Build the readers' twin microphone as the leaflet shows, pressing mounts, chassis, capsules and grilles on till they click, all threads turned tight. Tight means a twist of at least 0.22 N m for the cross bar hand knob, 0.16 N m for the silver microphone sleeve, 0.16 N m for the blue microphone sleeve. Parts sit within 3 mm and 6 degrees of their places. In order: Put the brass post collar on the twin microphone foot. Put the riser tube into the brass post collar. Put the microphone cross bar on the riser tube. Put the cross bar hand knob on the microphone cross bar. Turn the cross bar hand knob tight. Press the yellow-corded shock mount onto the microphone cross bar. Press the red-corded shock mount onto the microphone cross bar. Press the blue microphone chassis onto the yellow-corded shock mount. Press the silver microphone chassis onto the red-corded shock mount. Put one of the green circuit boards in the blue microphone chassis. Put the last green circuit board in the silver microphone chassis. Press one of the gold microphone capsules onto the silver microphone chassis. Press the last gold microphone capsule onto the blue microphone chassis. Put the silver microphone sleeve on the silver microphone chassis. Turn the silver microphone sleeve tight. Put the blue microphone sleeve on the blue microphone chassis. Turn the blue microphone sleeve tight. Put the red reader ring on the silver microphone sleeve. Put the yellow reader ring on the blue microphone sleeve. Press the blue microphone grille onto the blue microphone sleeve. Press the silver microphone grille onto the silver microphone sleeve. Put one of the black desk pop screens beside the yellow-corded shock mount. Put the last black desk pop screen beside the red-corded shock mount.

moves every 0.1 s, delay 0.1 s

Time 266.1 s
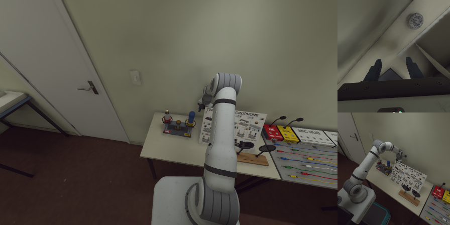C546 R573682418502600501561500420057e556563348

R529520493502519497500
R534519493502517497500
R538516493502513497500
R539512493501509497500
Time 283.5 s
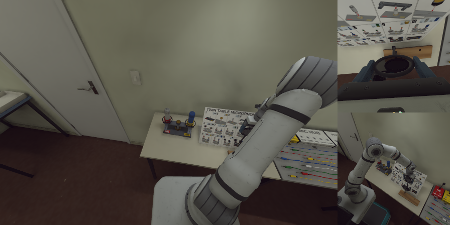C546 R621654356500600499599500484089e574530306

R442497516501501501500
R442499515
R441500513
R441501513
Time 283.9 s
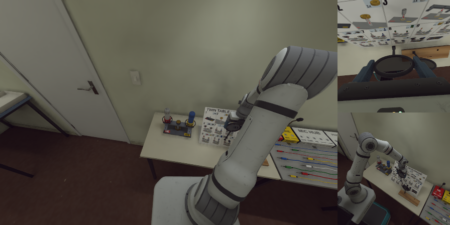C546 R597653363500600500599500483089e562526308

R441502512
R441501513
R442499513500501500500
R442497514
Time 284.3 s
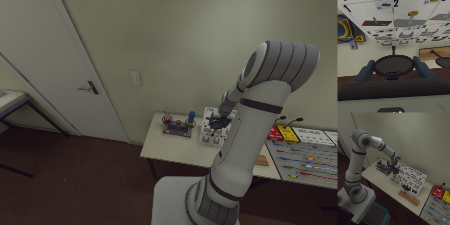C546 R573653368500600500598500483089e551525309

R442495516
R443494517
R446494517
R456495514
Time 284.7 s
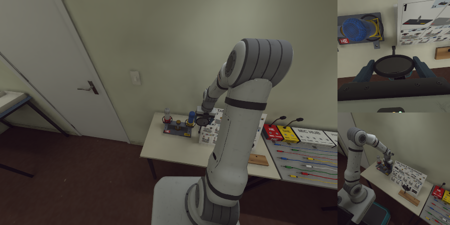C546 R549652374501600499598499482089e541524311

R468497510
R483498506
hold
hold
